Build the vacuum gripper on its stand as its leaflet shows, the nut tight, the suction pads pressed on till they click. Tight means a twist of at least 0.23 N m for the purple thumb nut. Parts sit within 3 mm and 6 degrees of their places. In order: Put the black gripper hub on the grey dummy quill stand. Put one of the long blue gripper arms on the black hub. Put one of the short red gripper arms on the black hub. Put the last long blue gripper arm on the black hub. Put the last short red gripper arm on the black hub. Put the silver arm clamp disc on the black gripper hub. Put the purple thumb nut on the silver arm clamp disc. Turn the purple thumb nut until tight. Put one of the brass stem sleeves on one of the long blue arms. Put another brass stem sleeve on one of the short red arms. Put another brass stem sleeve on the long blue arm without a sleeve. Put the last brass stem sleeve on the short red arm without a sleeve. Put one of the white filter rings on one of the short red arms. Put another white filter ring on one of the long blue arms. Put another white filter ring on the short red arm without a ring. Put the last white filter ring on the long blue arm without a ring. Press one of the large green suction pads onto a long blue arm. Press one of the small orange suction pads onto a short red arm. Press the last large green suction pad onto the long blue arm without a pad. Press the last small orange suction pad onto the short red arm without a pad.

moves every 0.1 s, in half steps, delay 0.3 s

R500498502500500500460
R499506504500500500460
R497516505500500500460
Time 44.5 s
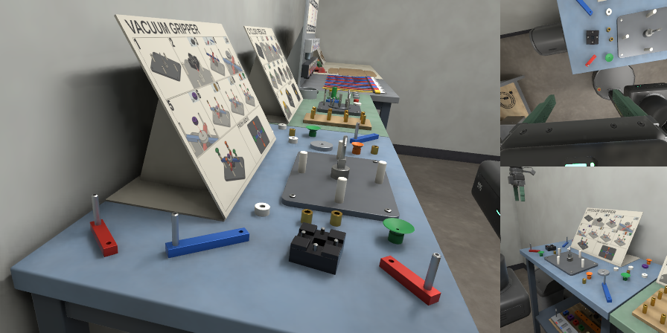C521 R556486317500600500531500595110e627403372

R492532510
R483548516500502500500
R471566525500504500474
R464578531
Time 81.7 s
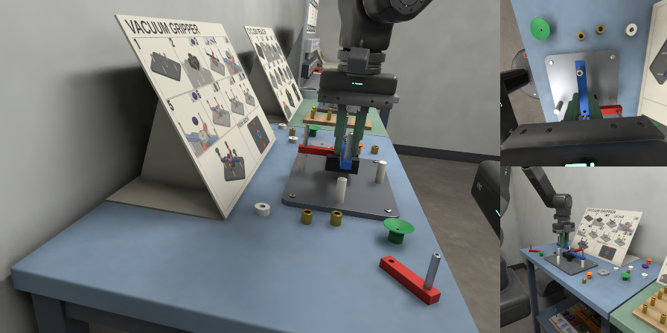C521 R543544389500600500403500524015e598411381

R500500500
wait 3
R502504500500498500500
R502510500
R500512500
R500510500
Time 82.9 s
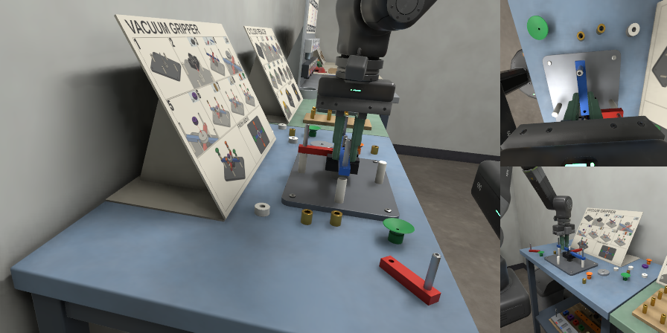C521 R542546389500600500403500523015e595412381

hold
hold
R502500500500500500515
R502500500500500500513
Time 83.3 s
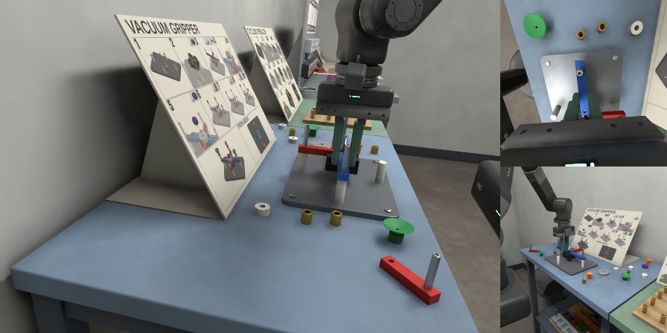C521 R543548389500600500403500523015e594413381

hold
hold
hold
hold
R502494500
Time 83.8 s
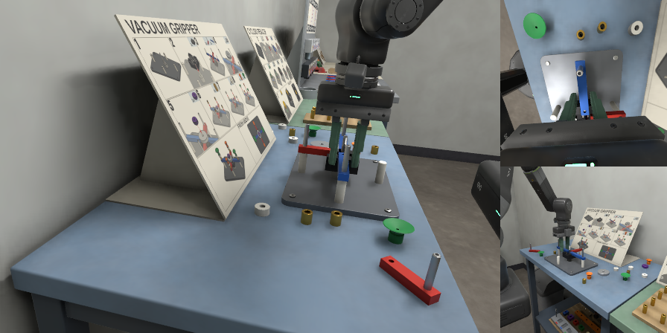C521 R543549389500600500403500523030e594413381

R502484500
R504468499
R509452496500498500500
R528454479500488500500
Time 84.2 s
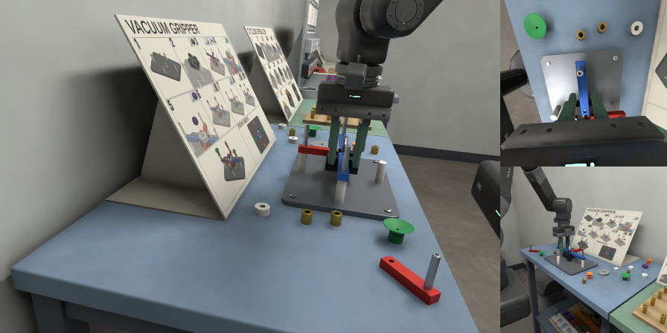C521 R543547389500600500403500523028e595412381

R553478451500478500500
R561500425500470500500
R549512409500468500500
R530514403500468500500
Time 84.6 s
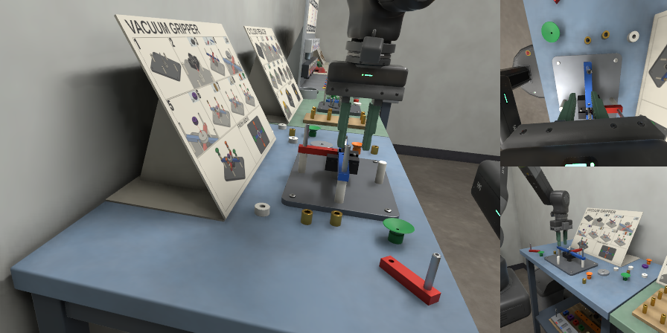C521 R548540384500600500401500515028e605408380

R514516398498468498500
R499518396498468498500
R487520396498468500500
R480520400500470500500
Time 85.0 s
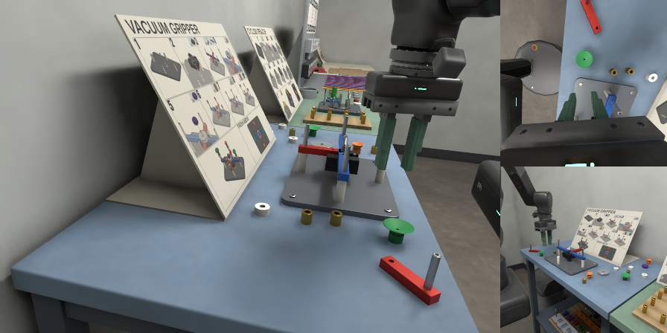C521 R555542363500600501400500491028e608408371

R477518407500472500500
R479518415498474500500
R482518428498476500500
R488522447498482500500
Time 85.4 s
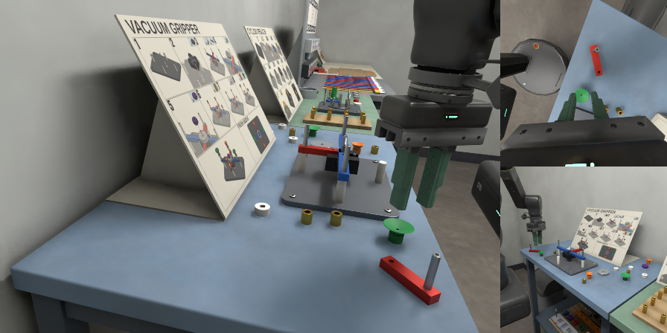C521 R552546342500600501405500469028e603413359

R493528471498490500500
R498528490
R500520500
R502510502
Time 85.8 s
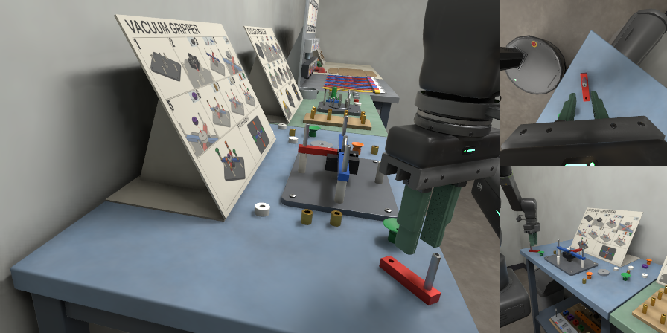C521 R549551331500600501410500457028e600416353

hold
hold
hold
R500508502
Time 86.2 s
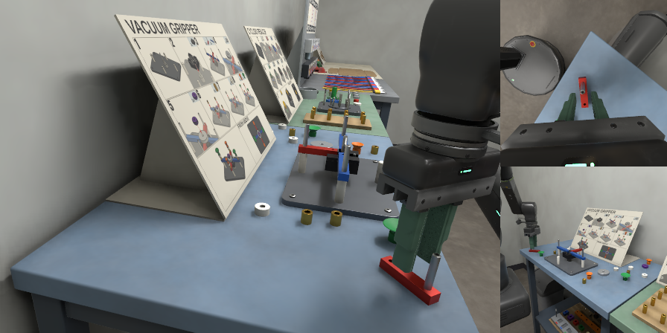C521 R549554330500600500410500457028e597419350

R500516502
R500522502
R500524502
R500520502
R502514502
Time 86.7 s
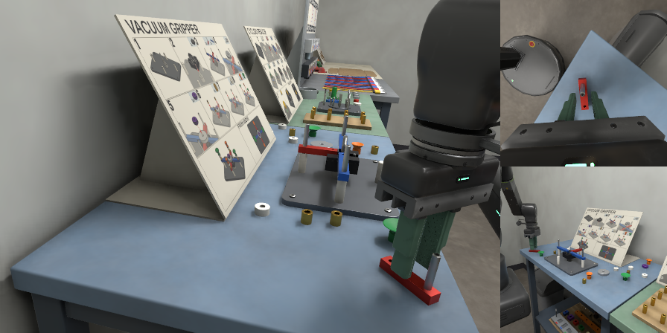C521 R549558330500600500410500457028e595421348

hold
hold
hold
R500500500500500500480
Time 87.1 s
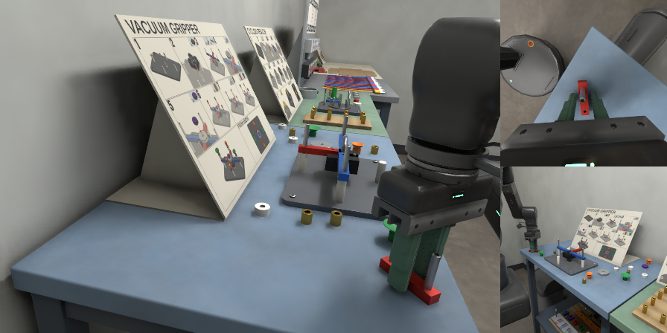C521 R549561330500600500410500457028e593422346

hold
R500498502
hold
hold
hold
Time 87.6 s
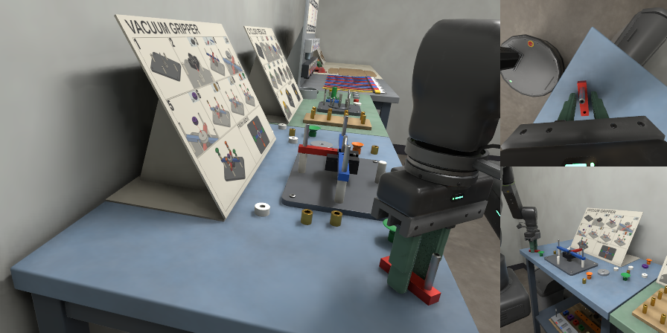C521 R549561330500600500410500457025e593423346

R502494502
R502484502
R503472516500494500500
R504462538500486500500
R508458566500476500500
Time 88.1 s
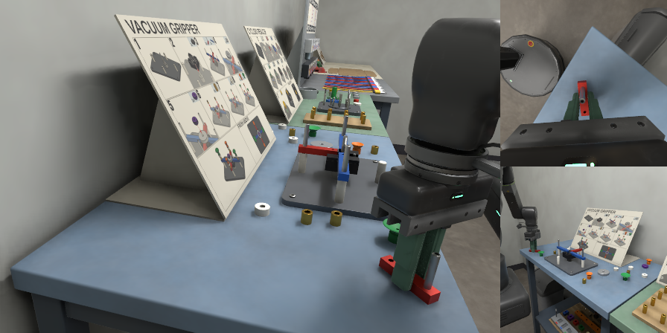C521 R549560330500600500410500457015e594422347

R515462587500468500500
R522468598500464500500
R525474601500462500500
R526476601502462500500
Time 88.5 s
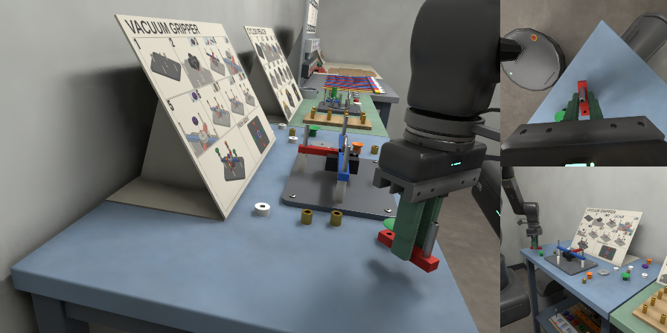C521 R550553340500600500416500445016e599415357

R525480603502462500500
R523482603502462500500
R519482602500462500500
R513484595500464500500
